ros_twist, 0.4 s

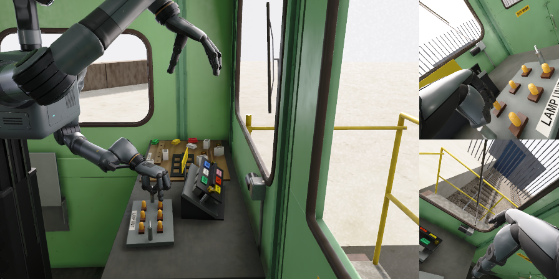R 558 -152 520, 0 0 -100, 100 0 0, 96, tips 17 -13 122, 29 106 123, 6 107 125, -18 107 121. L 425 15 57, 32 -18 -93, -89 27 -36, 0, tips 24 -44 81, 24 -48 124, 6 -44 75, -13 -40 67. Base. Camera 655 -1095 639, -5 95 -31, 100 6 1

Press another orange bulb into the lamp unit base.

right_twist: {linear: {x: 0.000, y: 0.000, z: 0.000}, angular: {x: 0.00, y: 0.00, z: 0.00}}
right_gripper: {position: 0.096}
right_thumb: {thumb_x: 0.000, thumb_y: 0.000, thumb_z: 0.000}
right_index: {index_x: 0.000, index_y: 0.000, index_z: 0.000}
right_middle: {middle_x: 0.000, middle_y: 0.000, middle_z: 0.000}
right_ring: {ring_x: 0.000, ring_y: 0.000, ring_z: 0.000}
left_twist: {linear: {x: 0.001, y: 0.003, z: -0.005}, angular: {x: 0.00, y: 0.00, z: 0.00}}
left_gripper: {position: 0.000}
left_thumb: {thumb_x: 0.000, thumb_y: 0.000, thumb_z: 0.000}
left_index: {index_x: 0.000, index_y: 0.002, index_z: -0.002}
left_middle: {middle_x: 0.000, middle_y: 0.000, middle_z: 0.000}
left_ring: {ring_x: 0.000, ring_y: 0.000, ring_z: 0.000}
cmd_vel: {linear: {x: 0.000, y: 0.000}, angular: {z: 0.000}}
